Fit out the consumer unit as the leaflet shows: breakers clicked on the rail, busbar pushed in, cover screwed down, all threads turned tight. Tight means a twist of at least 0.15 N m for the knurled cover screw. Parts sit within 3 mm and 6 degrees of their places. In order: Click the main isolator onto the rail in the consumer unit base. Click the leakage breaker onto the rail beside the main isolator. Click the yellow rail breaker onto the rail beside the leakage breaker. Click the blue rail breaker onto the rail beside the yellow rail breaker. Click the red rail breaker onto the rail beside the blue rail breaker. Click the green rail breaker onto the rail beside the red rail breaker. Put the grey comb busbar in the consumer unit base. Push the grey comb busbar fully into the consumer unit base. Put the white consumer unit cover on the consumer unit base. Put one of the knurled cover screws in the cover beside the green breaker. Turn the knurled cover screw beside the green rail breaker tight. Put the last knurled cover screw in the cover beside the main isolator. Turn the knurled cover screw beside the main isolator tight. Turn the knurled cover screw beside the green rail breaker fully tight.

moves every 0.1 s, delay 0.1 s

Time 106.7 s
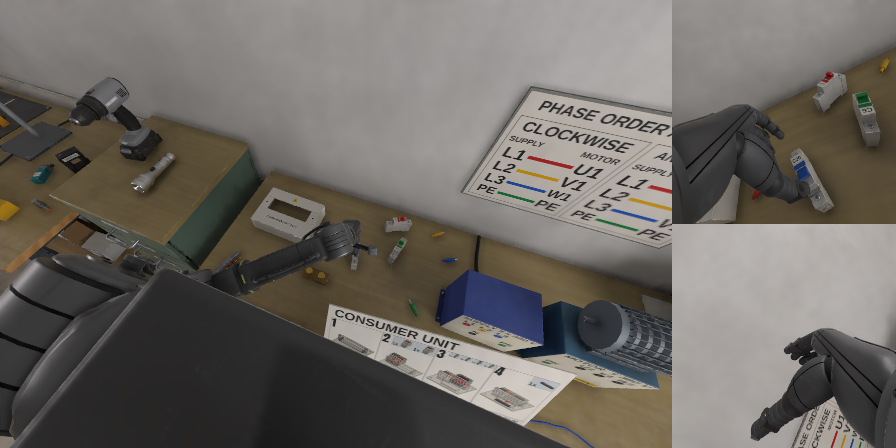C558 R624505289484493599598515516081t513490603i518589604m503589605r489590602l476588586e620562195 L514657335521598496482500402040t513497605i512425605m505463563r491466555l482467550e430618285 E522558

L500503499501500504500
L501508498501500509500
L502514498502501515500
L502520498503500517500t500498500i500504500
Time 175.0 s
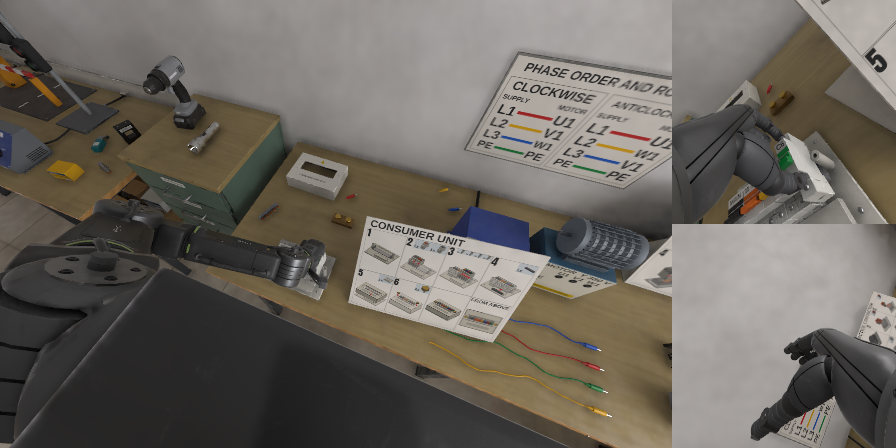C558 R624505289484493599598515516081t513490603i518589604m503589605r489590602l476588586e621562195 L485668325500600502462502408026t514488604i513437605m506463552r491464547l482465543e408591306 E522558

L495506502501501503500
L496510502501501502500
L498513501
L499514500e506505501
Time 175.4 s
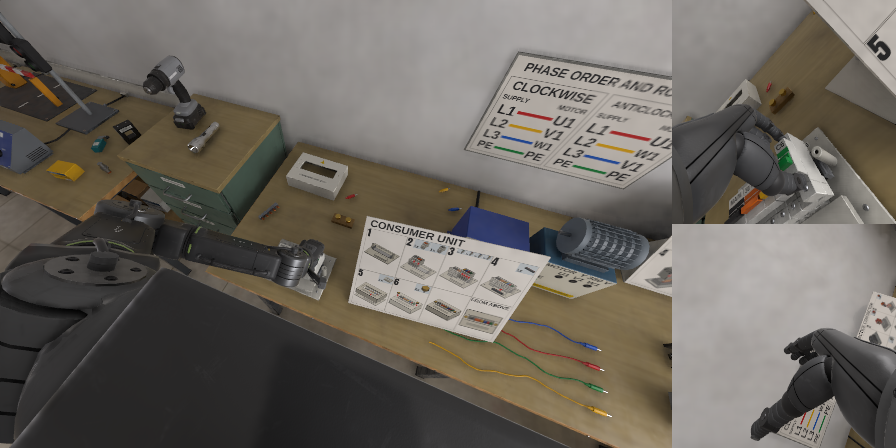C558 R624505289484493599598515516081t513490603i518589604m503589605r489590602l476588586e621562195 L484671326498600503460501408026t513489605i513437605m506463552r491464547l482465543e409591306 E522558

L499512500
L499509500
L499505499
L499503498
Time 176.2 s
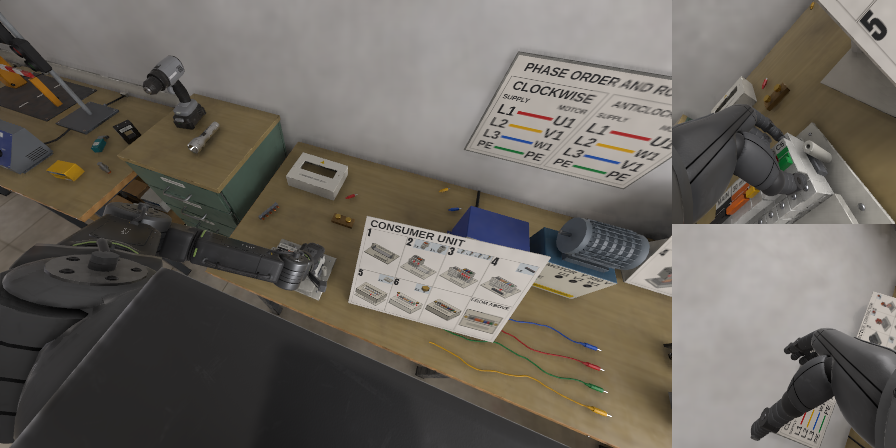C558 R624505289484493599598515516081t513490603i518589604m503589605r489590602l476588586e621562195 L484676326497600503460501408026t513489604i513437605m506463552r491464547l482465543e410593306 E522558

L500504500
hold
L499503499
L499503499
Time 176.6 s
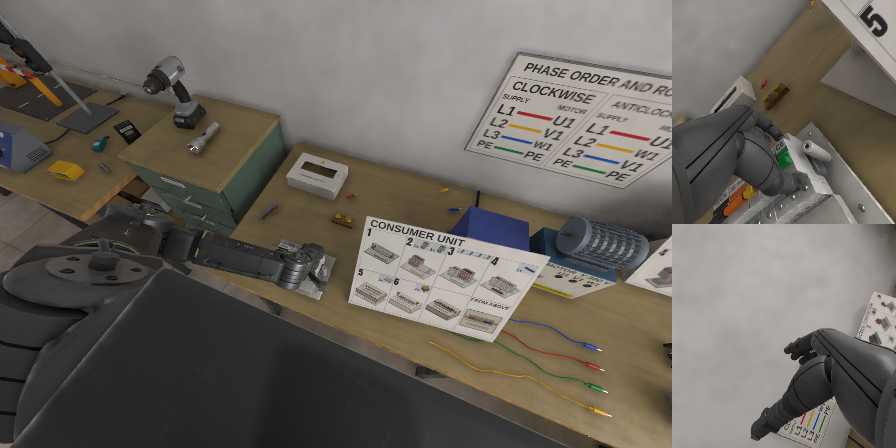C558 R624505289484493599598515516081t513490603i518589604m503589605r489590602l476588586e621562195 L484676326497600503460501408026t513488604i513437605m506463552r491464547l482465543e411594306 E522558

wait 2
L499501499t502483497i502517496
L499500499t500494499i500506499
L499499499t500501500i500499500
Lt500501500i500499500
Lt500502500i500499500
Lt500502500i500498500
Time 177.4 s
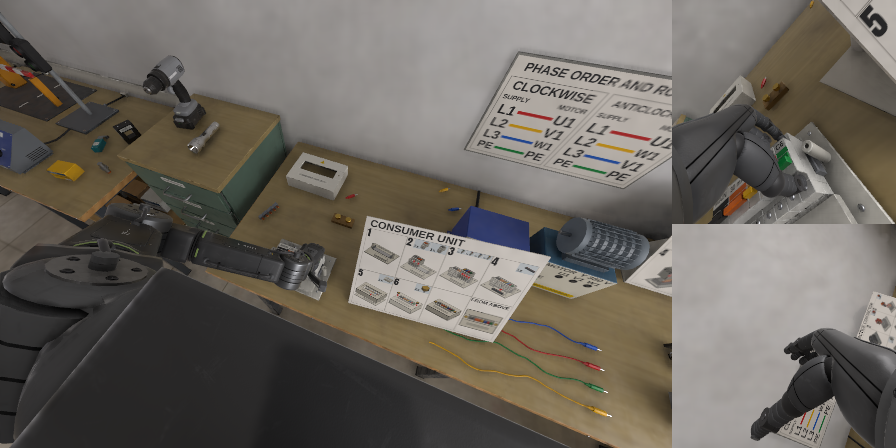C558 R624505289484493599598515516081t513490603i518589604m503589605r489590602l476588586e621562195 L484676326497600503460501408030t513491604i513434605m506463552r491464547l482465543e411594306 E522558

Lt500505500i500494500m500500502r500501501l500501501
Li500493500m500501505r500501504l500500502
Lt500503500i500495500m500501507r500501503l500501503
Lt500499500i500499500m500501506r500501506l501502503
L499501499i500501500m500500505l501502504
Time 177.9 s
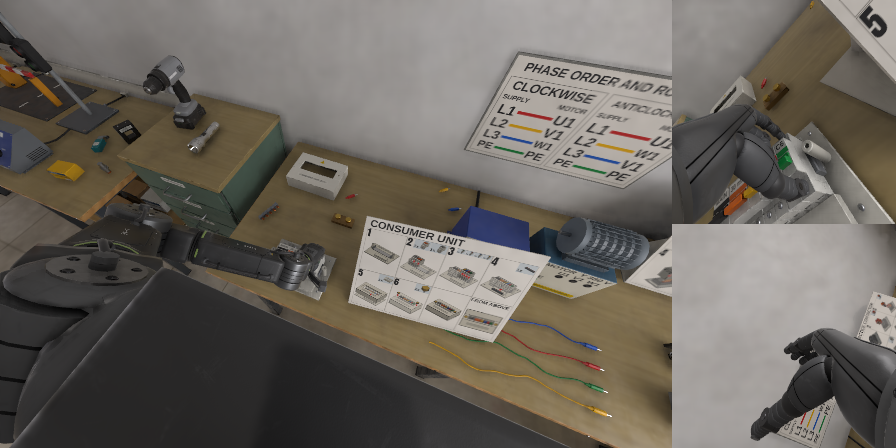C558 R624505289484493599598515516081t513490603i518589604m503589605r489590602l476588586e621562195 L484676326497600503460501408037t513495604i513427605m506464558r491465550l481466545e411594306 E522558

L499503499r500501504
Li500501500r500500502l500500503
L499503500t500499500
L499500500
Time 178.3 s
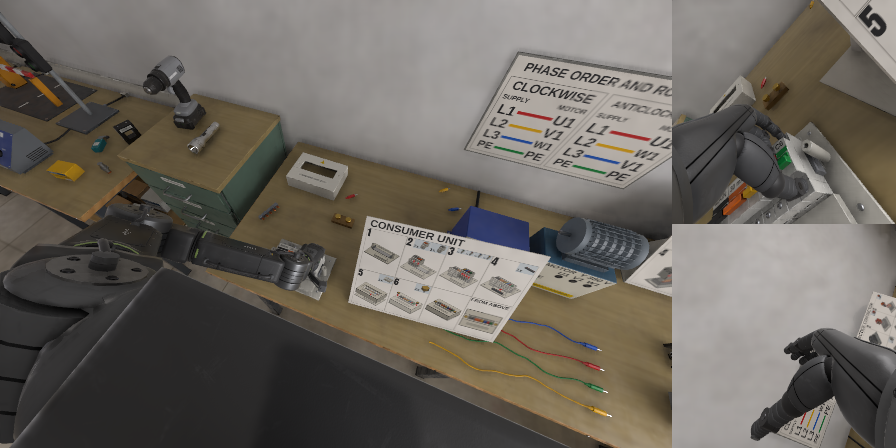C558 R624505289484493599598515516081t513490603i518589604m503589605r489590602l476588586e621562195 L484676326497600503460501408035t512493604i513429605m506464562r491466555l482467549e411594306 E522558

L499498500
Lt501499501
hold
L499498499
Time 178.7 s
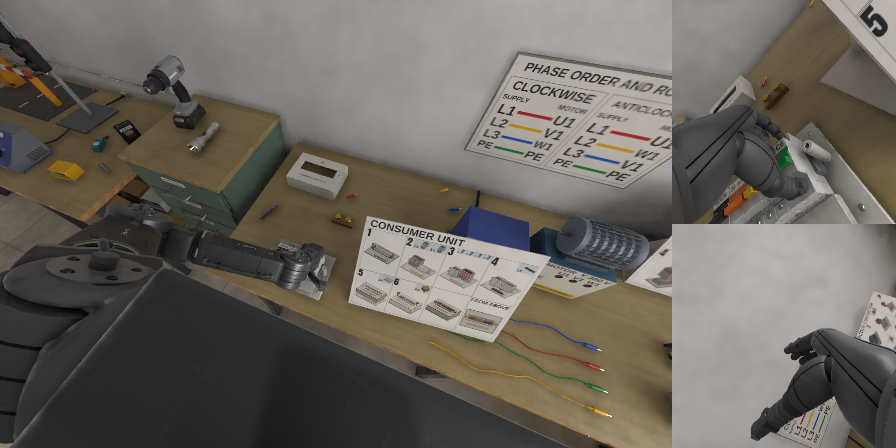C558 R624505289484493599598515516081t513490603i518589604m503589605r489590602l476588586e621562195 L484676326497600502460501408034t513493605i513429605m506464562r491466555l482467550e411594306 E522558

hold
hold
hold
L493498502
L485497506499500499500
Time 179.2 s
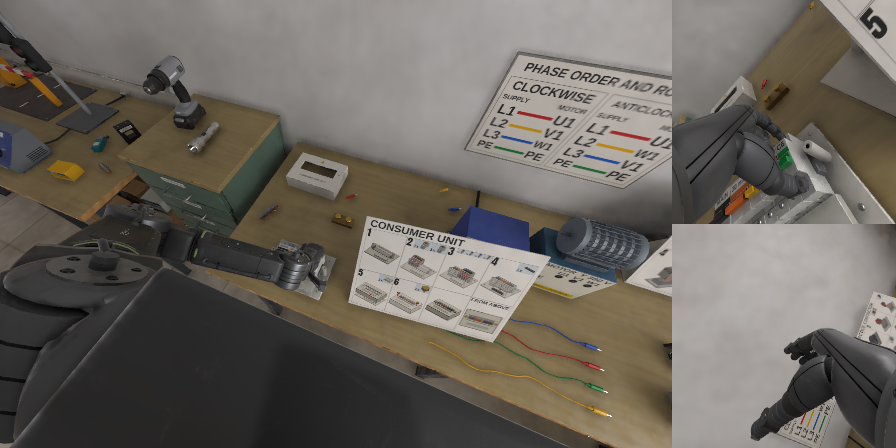C558 R624505289484493599598515516081t513490603i518589604m503589605r489590602l476588586e621562195 L484676326497600503460501408034t513492605i513429605m506464562r491466555l482467550e410594306 E522558

L476497509499499499500
L469498512498499498500t499500500
L470500511498499498500
L473502510
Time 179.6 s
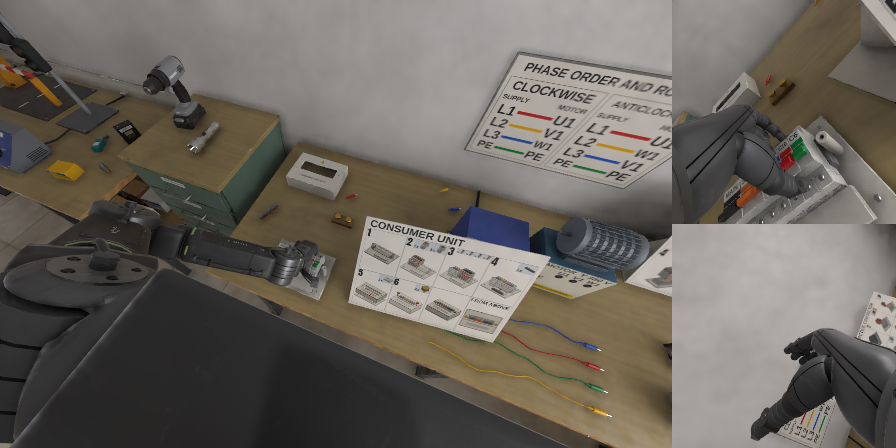C558 R624505289484493599598515516081t513490603i518589604m503589605r489590602l476588586e621562195 L477675329499600501461501408034t513492605i513429605m506464562r491466555l482467550e404589305 E522558

L482504506499499499500
L490505503e498496501
L496505501
L499504500
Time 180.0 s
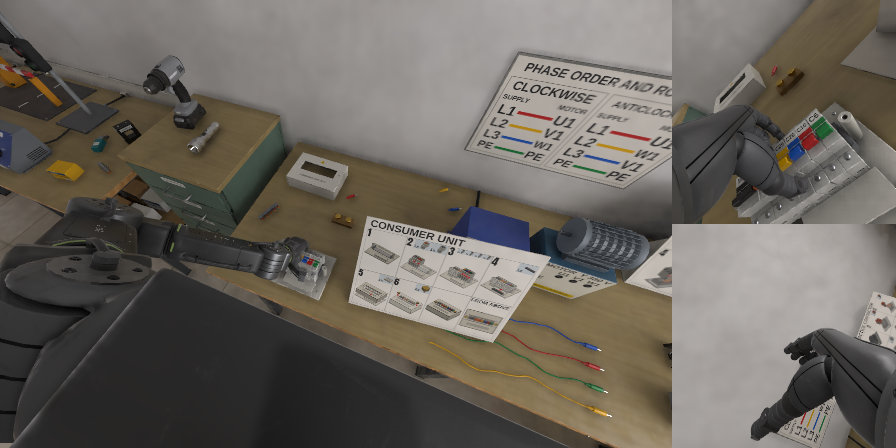C558 R624505289484493599598514516081t513490603i518589604m503589605r489590602l476588586e621562195 L472676331500600500462500408034t512492605i513429605m506464562r491466555l482467550e403587304 E522558

L499501499i500502500
L499498499t501493500i501508500m500500499r500500499l501500499
Lt501487499i501515499m500500497r500500497l501500498
L499498500t501485498i501515498
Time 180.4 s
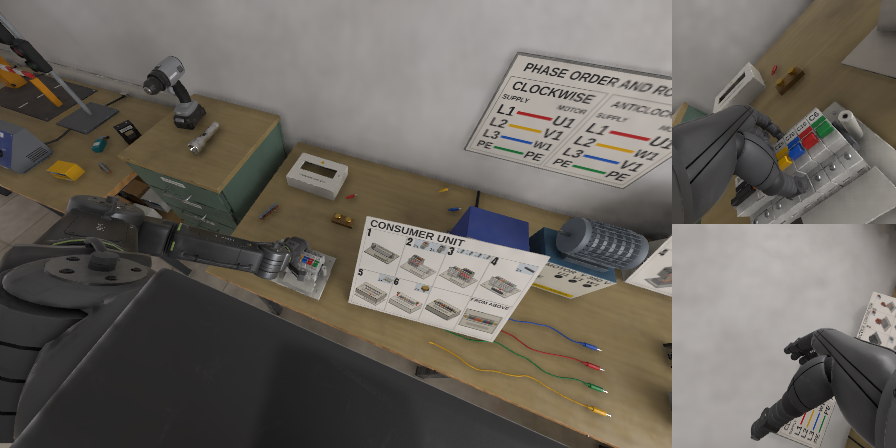C558 R624505289484493599598515516081t513490603i518589604m503589605r489590602l476588586e621562195 L472676331500600500462500408032t512492605i513430605m506464562r491466555l482467550e403586305 E522558

L499498500m500500497l501500498
Lt500491499i500507499m500500497r500500498l501500498
Lt500494499i500505499r500500498
Lt500495500i500503500m500500498r500500498l500500498
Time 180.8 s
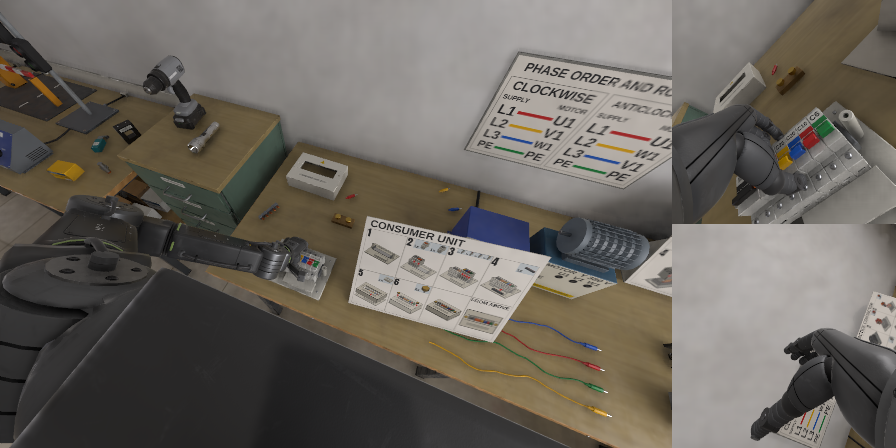C558 R624505289484493599598515516081t513490603i518589604m503589605r489590602l476588586e621562195 L472676331500600500462500408026t513488605i513435605m506464558r491466552l483467547e403586305 E522558

Lt500497500i500502500
Lt500499500i500501500m500500501r500500501l500500501
Lt500500499i500500499m500500501
Lt500501500i500499500
Lt500501500i500498500
Lt500502500i500497500
Lt500505500i500494500m500500501
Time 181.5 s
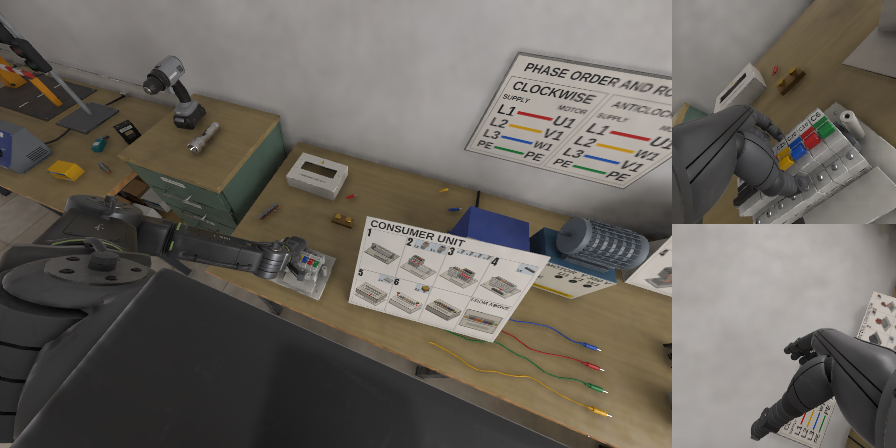C558 R624505289484493599598515516081t513490603i518589604m503589605r489590602l476588586e621562195 L472676331500600500462500408030t513491605i513433605m506464557r492466552l482467547e402586305 E522558

Li500493500m500500503r500500502l500500501
Lt500503500m500500504
Lm500500504l500500501
Lr500500502l500500501
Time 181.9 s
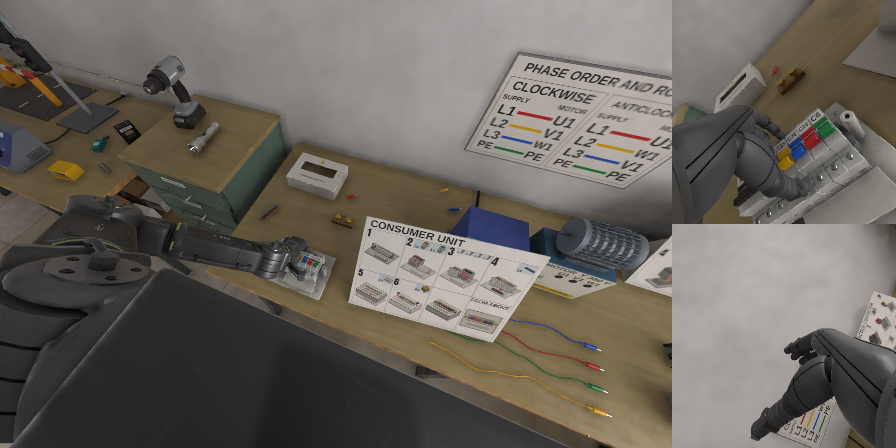C558 R624505289484493599598515516081t513490603i518589604m503589605r489590602l476588586e621562195 L472676331500600500462500408038t513495605i513426605m506464561r492466554l482467548e402586305 E522558

Ll500500501
Ll500500502
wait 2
L500487499
L500474500t500498500i500504500
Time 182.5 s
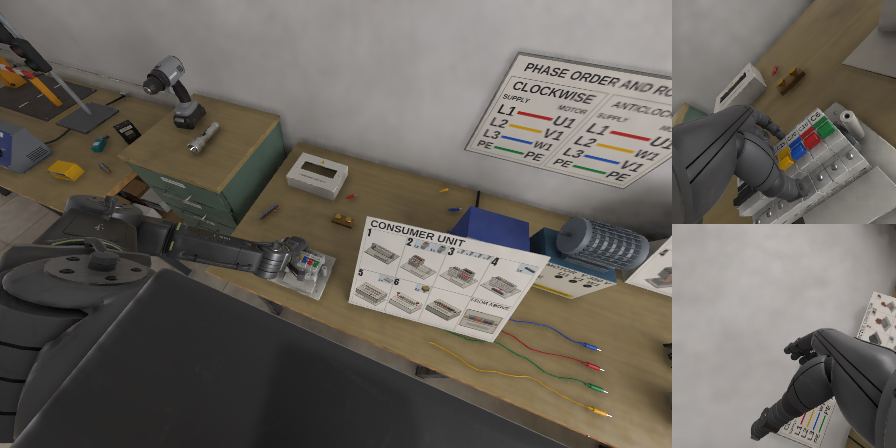C558 R624505289484493599598515516081t513490603i518589604m503589605r489590602l476588586e621562195 L472676331500600500462500408038t513496605i513426605m506464562r492466555l482467550e402586305 E522558

L501457507503500499500t500492500i500509500
L503447514506500498500t500489500i500513500
L505441522509500497500t500489500i500512500
L507438528511500497500t500491500i500505500
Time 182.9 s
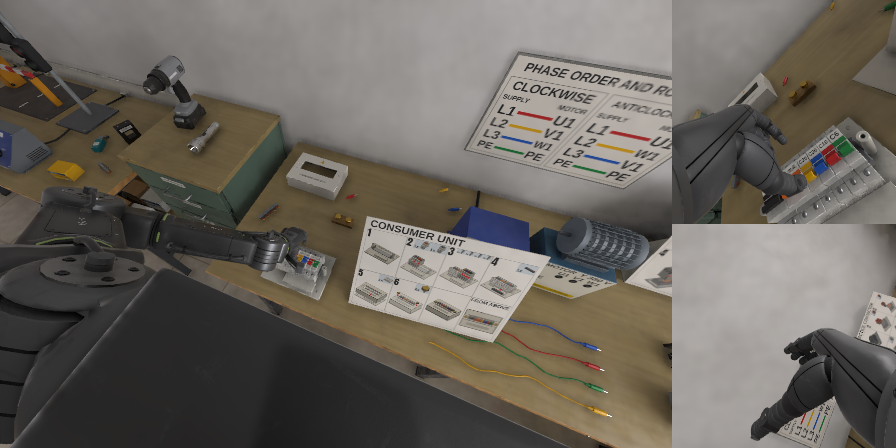C558 R624505289484493599598514516081t513490603i518589604m503589605r489590602l476588586e621562195 L472663334501600504462504408025t513488605i513436605m506464562r492466555l482467550e399581305 E522558

L508438532513501496500t500502500e493476505
L509438534514501496500t500496499i501507499r500500499l500500499
L509438535514500496500t500499500i500502500r500499500l501500500
L508438534513500496500t500495499i500503499r500499500
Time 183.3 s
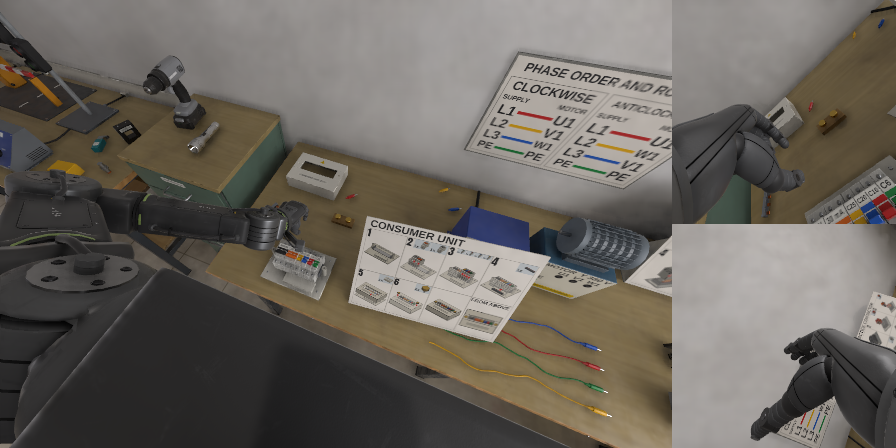C558 R624505289484493599598515516081t513490603i518589604m503589605r489590602l476588586e621562195 L476641346505598519462519410016t513482604i513444605m506464562r492466555l482467550e396572306 E522558

L509437534512500496500t501488498i501509498m500500498r500500499l500500499
L509437534511500496500t500499500i500501500m499500500r500501500l499500500
L509438535510500496500t500493499i500506499m500500499r500500499l500500499
L509438535509500496500t499505501i499493501m500500502r500500501l500500501
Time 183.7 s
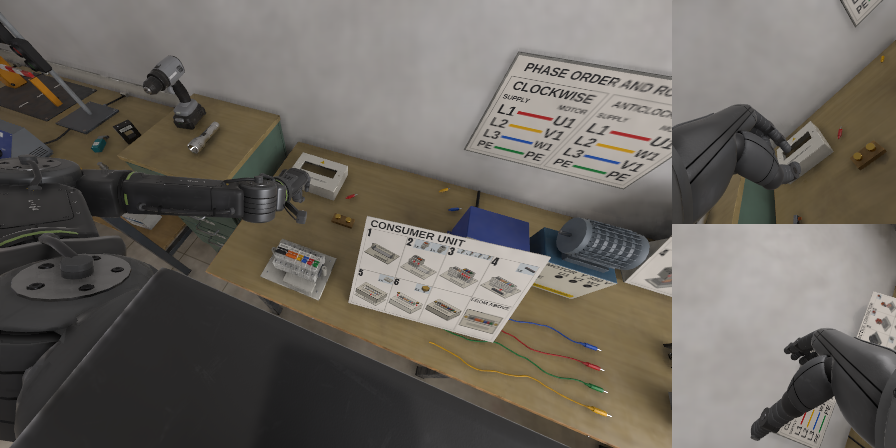C558 R624505289484493599598514516081t513490603i518589604m503589605r489590602l476588586e621562195 L479621358509595530463532413008t513476604i513447604m505464561r492466555l482467549e395566308 E522558

L508438535508501496500m500500501
L508437535507501496500
L508437535506501496500i500498501e506483511
L509437535505500496500
